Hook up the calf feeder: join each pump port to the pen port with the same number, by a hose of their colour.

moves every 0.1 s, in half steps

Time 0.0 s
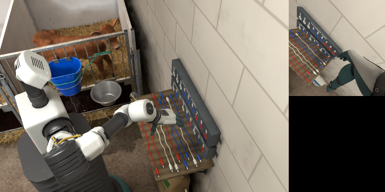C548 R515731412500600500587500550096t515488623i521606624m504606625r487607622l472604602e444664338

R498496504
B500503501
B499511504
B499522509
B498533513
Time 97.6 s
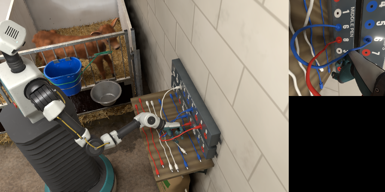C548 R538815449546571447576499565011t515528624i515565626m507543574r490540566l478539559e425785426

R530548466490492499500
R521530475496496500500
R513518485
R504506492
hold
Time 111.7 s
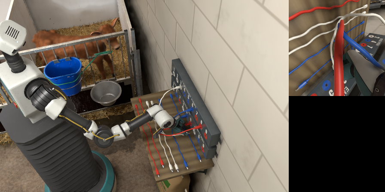C548 R546816461576561479483550585002t515535625i516559626m507545563r490543555l478542551e439776433

hold
hold
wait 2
R506498500498492504500
R514498501498486508500
R516498505498488508500
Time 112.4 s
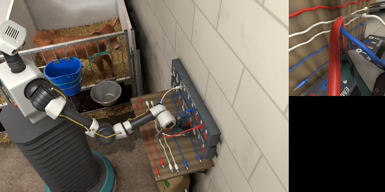C548 R548816461575564483476550583002t516535625i516559626m507545563r490543555l478542551e441774436

R512498505
R506496504
R504494502
hold
hold
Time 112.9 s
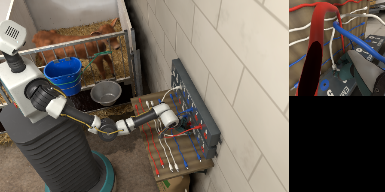C548 R550816462575564483475551583002t516535625i516560626m507545563r490543555l478542551e444771440

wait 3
R500496502
R504496502
R508494504
R510492505
R508492502
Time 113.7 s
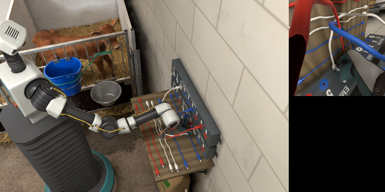C548 R552816463575564483475550583002t516535625i516560626m507545563r490543555l478542551e445769442

R506492502
hold
R500494502
hold
hold
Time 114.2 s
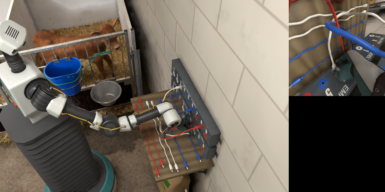C548 R553816463575564483475551583002t516535625i516560626m507545563r490543555l478542551e447768444

Rt501518493i503480492
Rt502522491i504477490
Rt502525490i504474488
Rt503527488i506471486
R494496500t503530486i506468484
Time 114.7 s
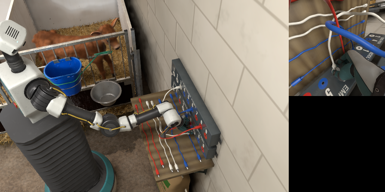C548 R553816463575564483475551583001t516536624i517559626m507545563r490543555l478542551e447768444

R492500498t503528487i505470485
R492502498t503525489i505473487
R496502502t502516494i503481492m500500499
Rt501514495i503484494
R500496504
